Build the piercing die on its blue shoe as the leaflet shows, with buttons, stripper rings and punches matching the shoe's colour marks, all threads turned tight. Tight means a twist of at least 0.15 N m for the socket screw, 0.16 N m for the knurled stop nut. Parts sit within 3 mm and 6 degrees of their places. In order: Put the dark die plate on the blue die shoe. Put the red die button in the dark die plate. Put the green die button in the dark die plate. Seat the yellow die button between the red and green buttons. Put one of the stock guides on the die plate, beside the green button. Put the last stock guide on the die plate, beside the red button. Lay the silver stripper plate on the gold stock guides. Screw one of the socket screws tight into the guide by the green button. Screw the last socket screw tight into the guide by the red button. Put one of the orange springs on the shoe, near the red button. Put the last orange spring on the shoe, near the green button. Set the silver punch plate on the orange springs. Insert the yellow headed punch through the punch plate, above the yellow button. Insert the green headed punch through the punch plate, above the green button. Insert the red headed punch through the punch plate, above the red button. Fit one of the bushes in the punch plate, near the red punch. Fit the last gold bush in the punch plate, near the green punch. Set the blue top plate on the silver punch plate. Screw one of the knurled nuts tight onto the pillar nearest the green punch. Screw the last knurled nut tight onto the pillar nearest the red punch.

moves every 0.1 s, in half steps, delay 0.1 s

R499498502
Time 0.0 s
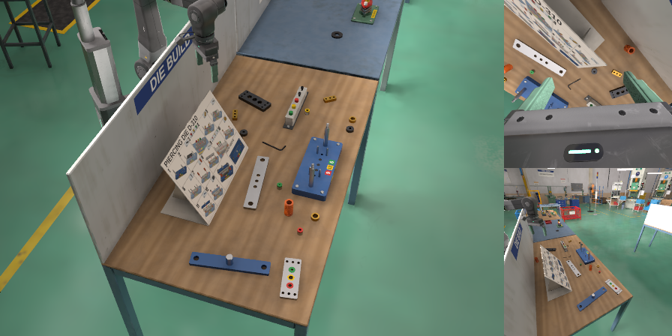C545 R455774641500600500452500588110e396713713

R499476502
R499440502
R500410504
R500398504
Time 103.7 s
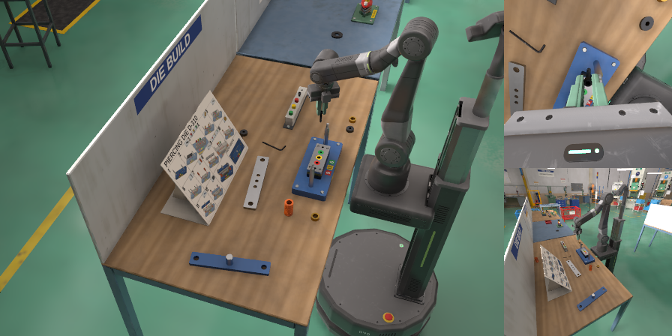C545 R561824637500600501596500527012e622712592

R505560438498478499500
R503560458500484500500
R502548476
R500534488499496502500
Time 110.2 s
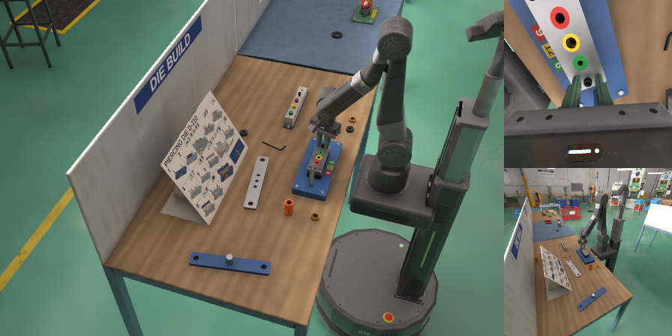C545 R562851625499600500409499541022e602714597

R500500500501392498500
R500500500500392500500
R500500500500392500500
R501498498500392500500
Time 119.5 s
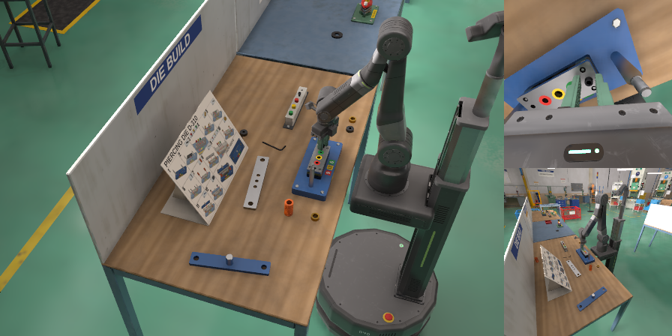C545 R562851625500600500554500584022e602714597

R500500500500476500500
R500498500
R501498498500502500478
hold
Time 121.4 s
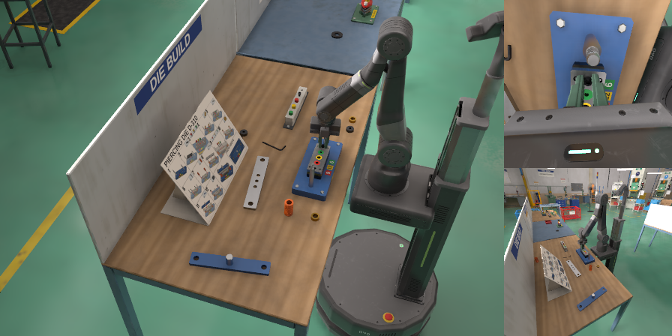C545 R562851625500600500593500462012e602714597

R498500499499612502500
R498500499499612502500
R498500499499612502500
R498500499500612500500
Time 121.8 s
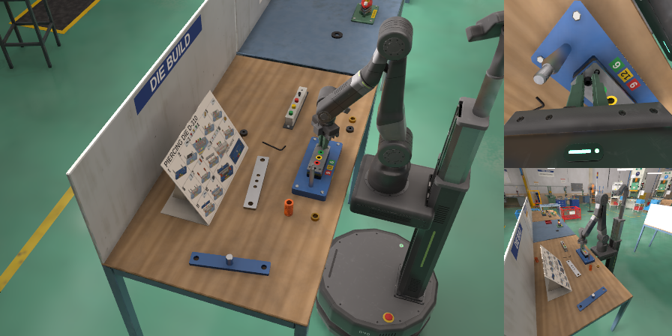C545 R562851625500600500534501406012e602714597

R498500499500612500500
R498500499499612502500
R498500499499612502500
R498500499499612502500
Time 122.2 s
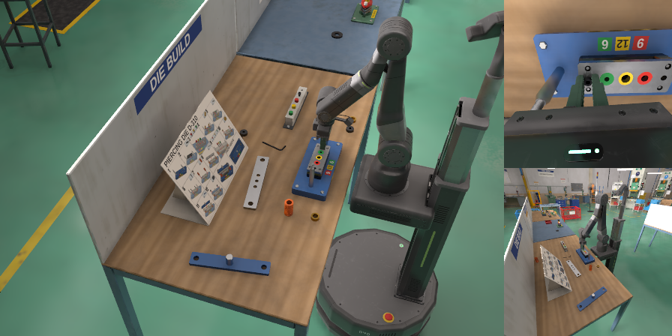C545 R562851625500600501462500408012e602714597

R498500499499610502500
R498500499499610502500
R498500499499610502500
R498500499499610502500
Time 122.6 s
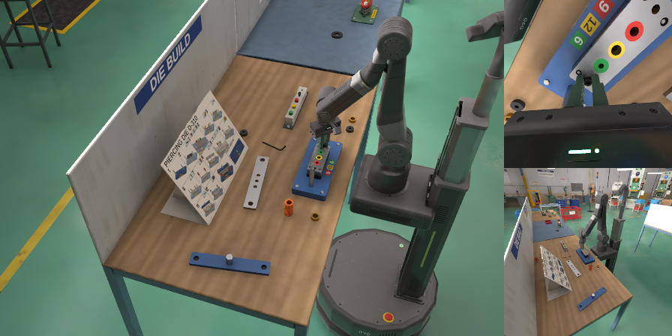C545 R562851625500600501406500467012e602714597

R498498499499610502500
R498498499499612502500
R498498499499612502500
R498498499499610502500
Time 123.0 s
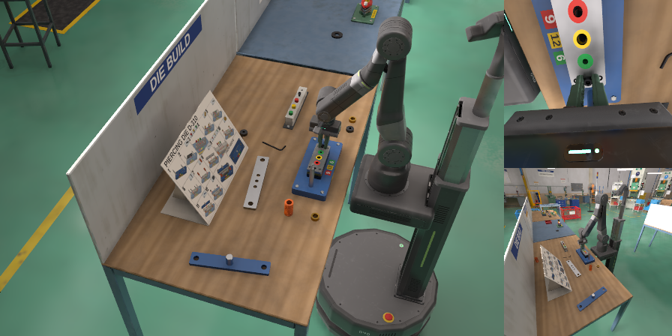C545 R562851625500600500418500557012e602714597

R498498499501610503500
R498498499501610503500
R498498499499604502510
R498498499500564500500
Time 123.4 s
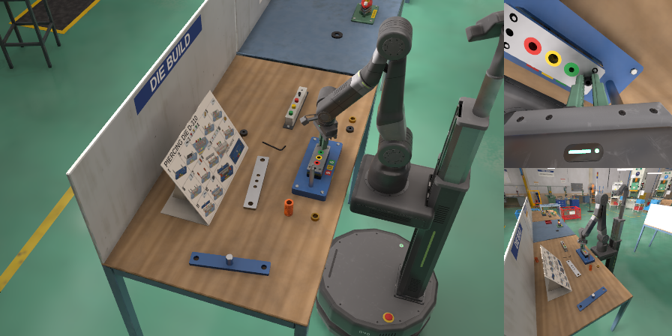C545 R562851625500600501476499597012e602714597

R498498499500522500500
hold
hold
hold
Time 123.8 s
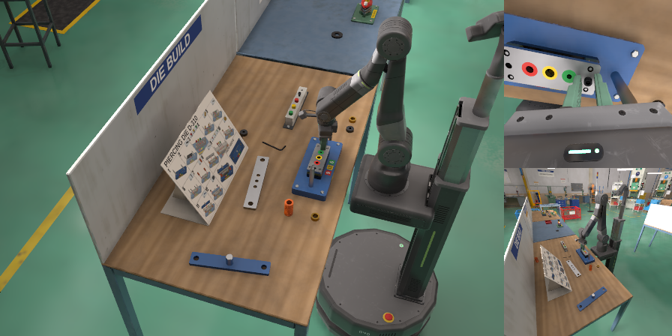C545 R562851625500600500505500600022e602714597

R501500498500492500500
R501500498500454500500
R502500501500412500500
R502500501500394500500
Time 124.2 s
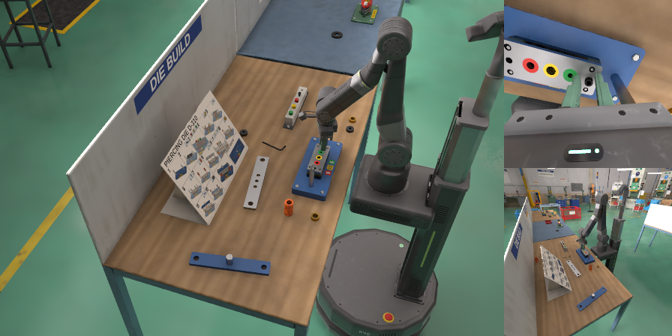C545 R562851624500600500490500600022e602714597

R500500500500390500500
R500500500500388500500
R500500500500390500500
R500500500500390500500
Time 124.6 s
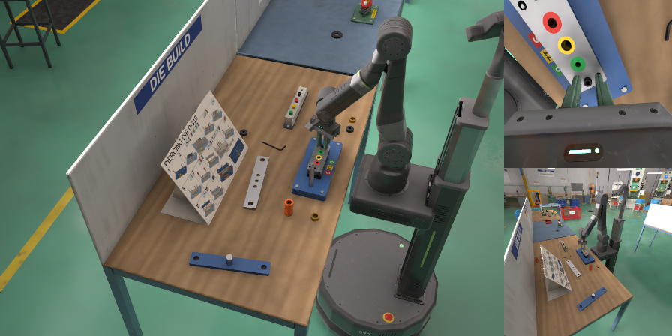C545 R562851625499600500420499560022e602714597

R500498500502390501500
R501498498502390501500
R501500498501388498500
R500500500501388498500
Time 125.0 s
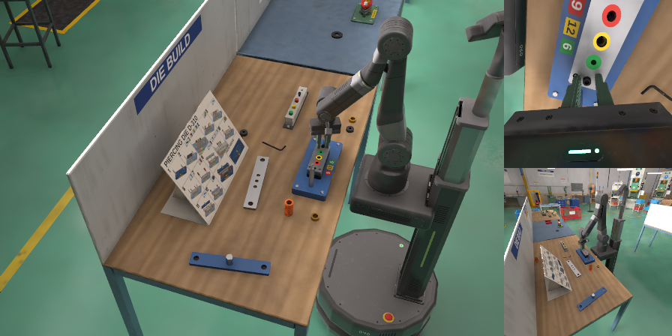C545 R562851625499600500402499482022e603714597

R500500500500390500500
R502500501500390500500
R502500501501390498500
R500500500501390498500
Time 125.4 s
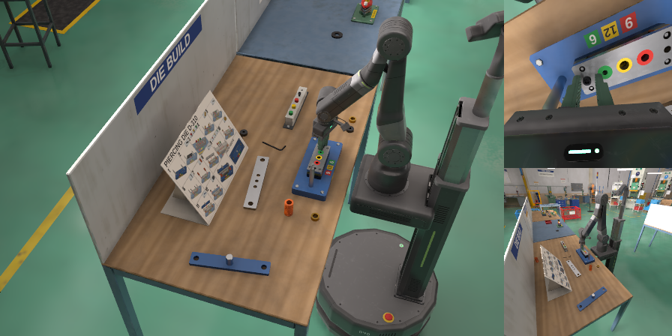C545 R562851625499600500448500415022e602714597

R500500500500390500500
R500498500500390500500
R501498498502388501500
R501500498502388501500
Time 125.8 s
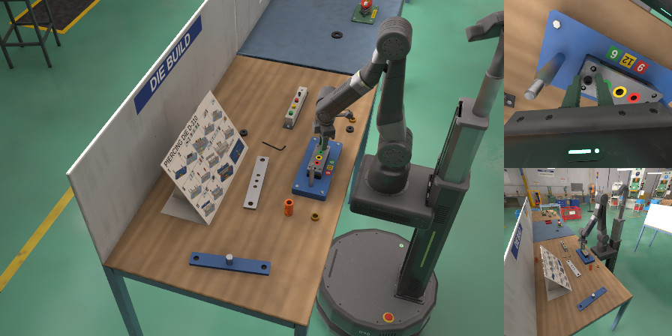C545 R562851625500600500538500408022e602714597

R500500500500390500500
R500500500501390498500
R500500500501390498500
R500500500500390500500
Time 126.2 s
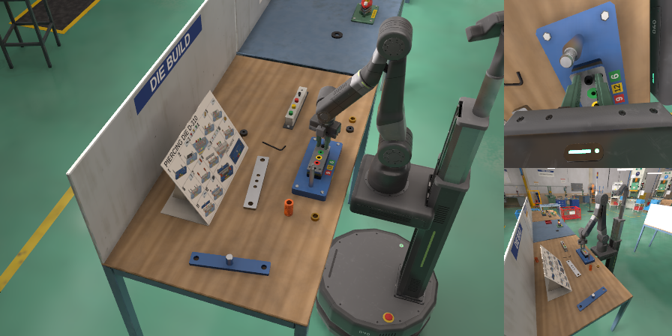C545 R562851624500600500594500467022e602714597

R500500500500390500500
R502500501502390501500
R503498499500388500500
R500498500500388500500
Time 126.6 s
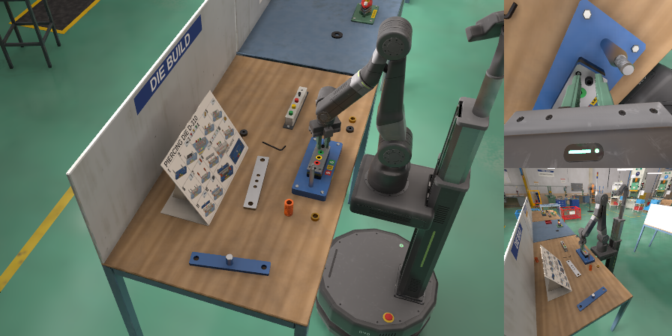C545 R562851625499600501593500538022e602714597

R500500500500398500500
R500500500500436500500
hold
hold
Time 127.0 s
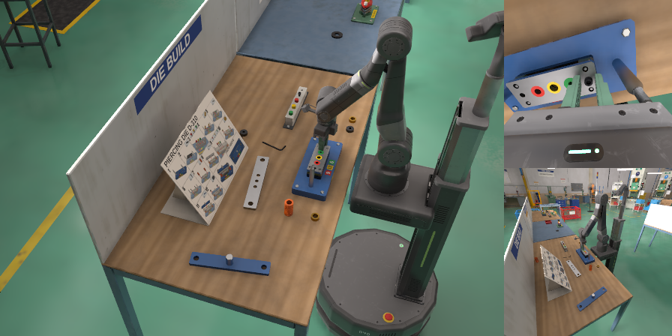C545 R562851625500600500546500589022e602714597

R500500500500500500478
hold
hold
hold
hold
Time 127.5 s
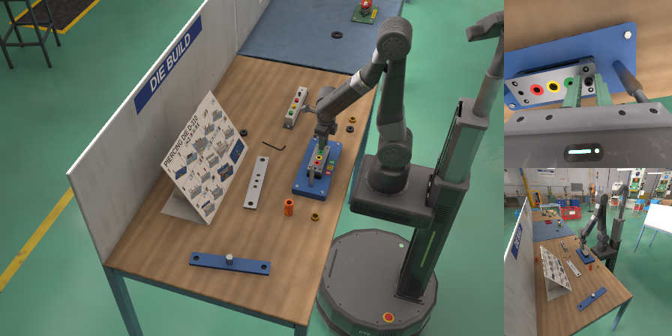C545 R562851625500600500545500589012e602714597

hold
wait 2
R501500498500546500500
R501500498500594500500
R499500497499610502500
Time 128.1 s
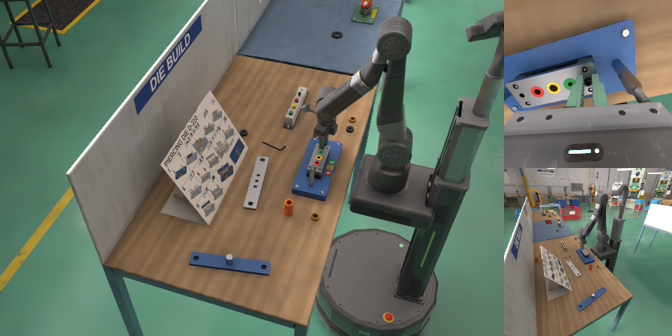C545 R562851625500600500557500582012e602714597

R499500497499612502500
R499500497499612502500
R499500497500612500500
R498500496499612502500
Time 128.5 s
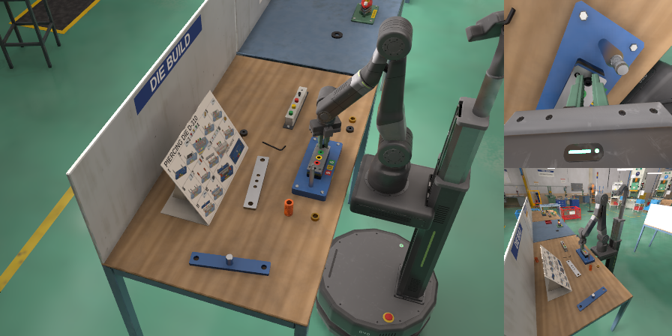C545 R562851625500600501599500514012e602714597

R498498496499612502500
R498498496499612502500
R498498496499612502500
R498498496499612502500
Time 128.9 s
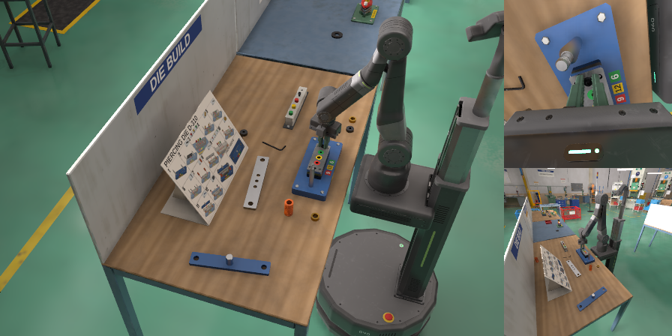C545 R562851625500600501569501428012e602714597

R497498498499612502500
R497498498499612502500
R497498498499612502500
R497498498499612502500
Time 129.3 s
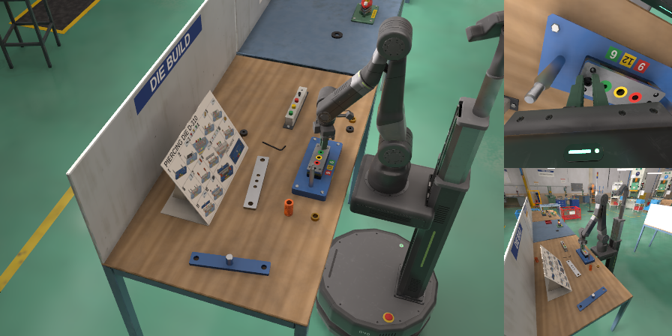C545 R562852625500600501503501400012e602714597

R496498500499612502500
R496498500501612503500
R496498500501612503500
R496498500501612503500
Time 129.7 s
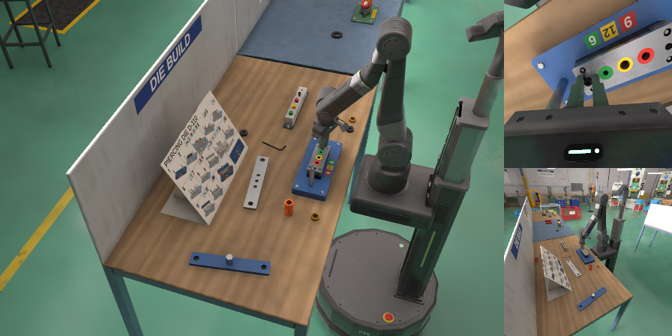C545 R562852624501600501428501431012e602714597

R497498501499612502500
R497498501499610502500
R497498501501612503500
R497498501501612503500
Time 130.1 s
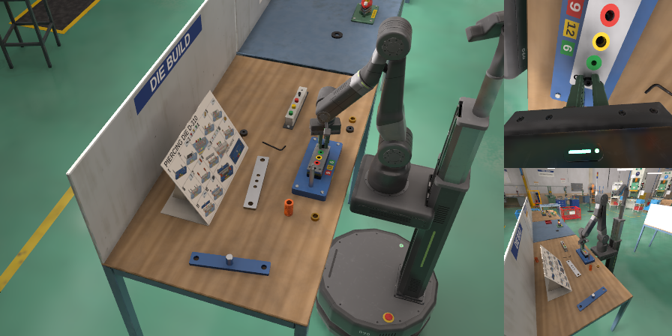C545 R562852624500600500400500507012e602714597

R499498502501610503500
R499498502499610502500
R500498500500610500500
R500498500500610500500
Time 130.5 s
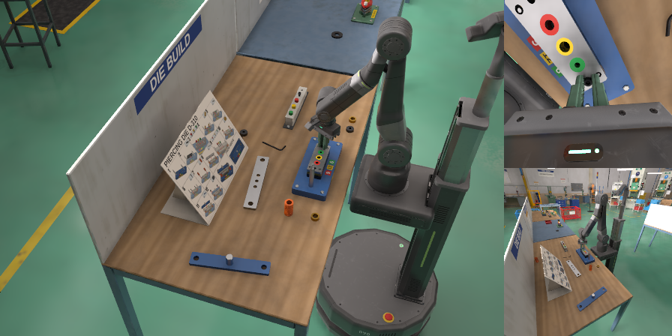C545 R562852625499600500439500579012e602714597

R500498500500604500510
R500498500500566500500
hold
hold
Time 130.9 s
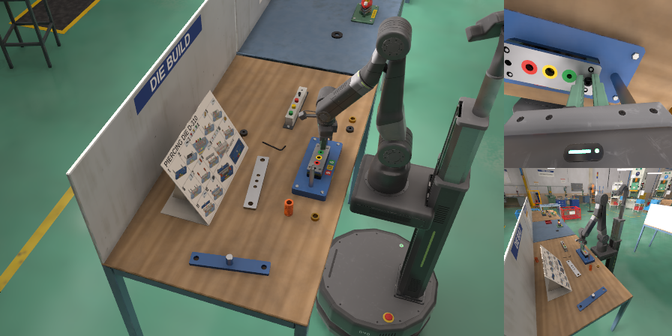C545 R562852625500600500505500600022e602714597

R501498498500498500500
R501500498500484500500
R500502500500464500500
R500502500500434500500
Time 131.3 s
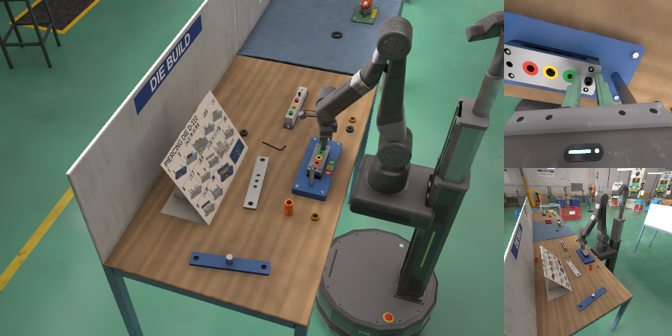C545 R562851625500600500500500600022e602714597

R500500500500406500500
R503500499500394500500
R503500499500392500500
R500500500502392501500
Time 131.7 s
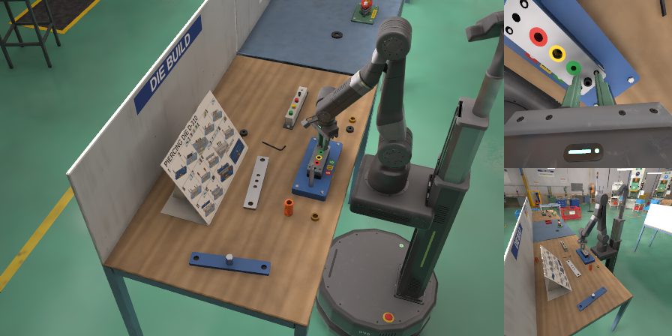C545 R562852625500600500433500574022e602714597

R500500500502392501500
R500500500501392498500
R500500500501392498500
R500500500500392500500
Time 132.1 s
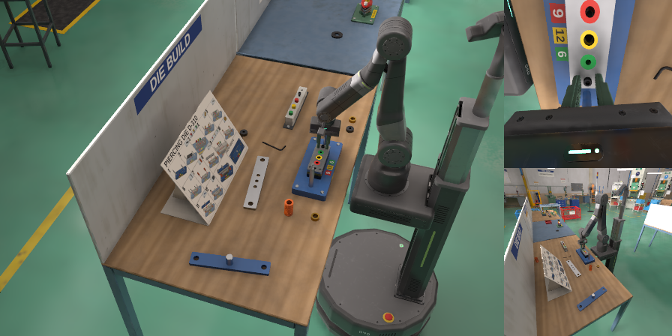C545 R562852625499600501401499512022e602714597

R502500501500392500500
R500500500500392500500
R500500500500392500500
R500500500501392498500
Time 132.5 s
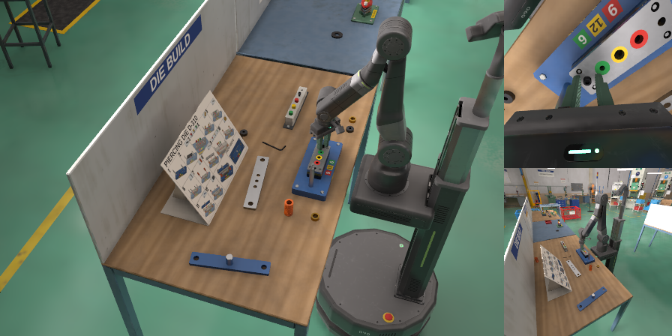C545 R562852625499600500430499428022e602714597

R500500500502392501500
R500500500502392501500
R503500499500394500500
R500500500501394498500
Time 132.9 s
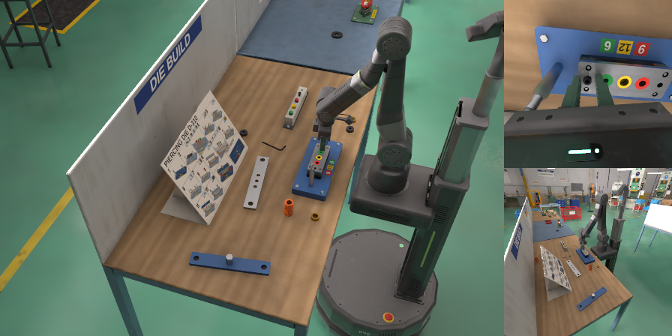C545 R562852625499600500494500400022e602714597

R500500500503392499500
R500500500500392500500
R502500501500392500500
R502500501500392500500
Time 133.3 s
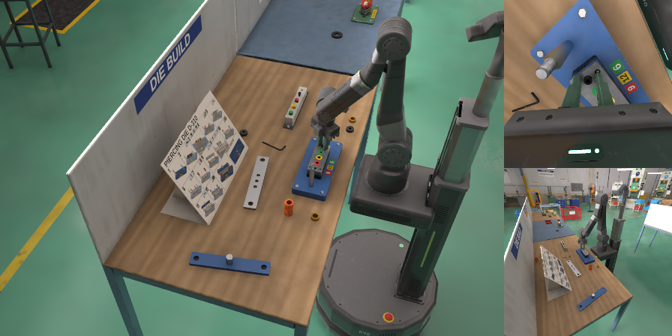C545 R562852624499600500568500427022e602714597

R501500498502392501500
R500500500502392501500
R500500500501392498500
R500500500501392498500
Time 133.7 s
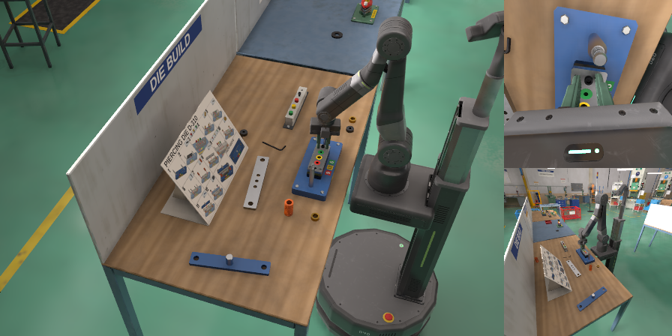C545 R562852624499600500600501500022e602714597

R500500500500392500500
R500500500500392500500
R500500500502400501500
R500500500500438500500
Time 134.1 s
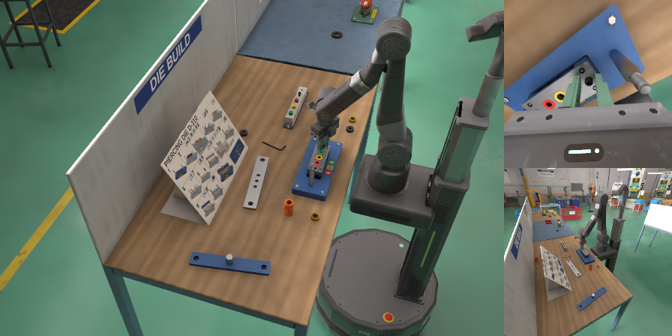C545 R562852625500600500568500573022e601714597

R503500499500478500500
hold
R500500500500500500478
R500500500
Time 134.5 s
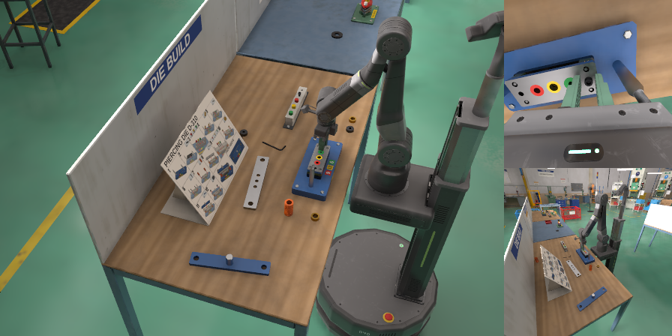C545 R562852625499600500545500589022e602714597

hold
hold
hold
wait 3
R499500497500542500500
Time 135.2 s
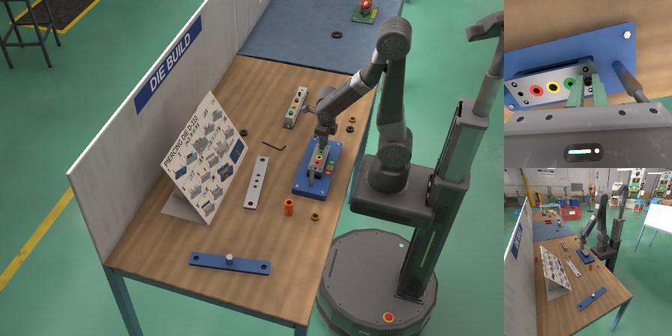C545 R562852625500600500545500589012e602714597

R499500497500586500500
R499500497499602502500
R499500497499604502500
R499500497499604502500
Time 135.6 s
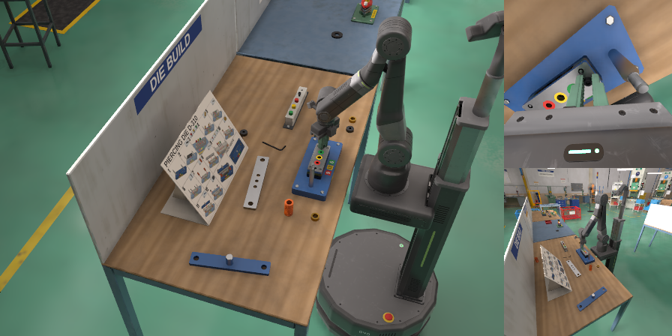C545 R562852625500600501583500556012e602714597

R499500497499602502500
R499500497499602502500
R498500496499604502500
R498500496499604502500
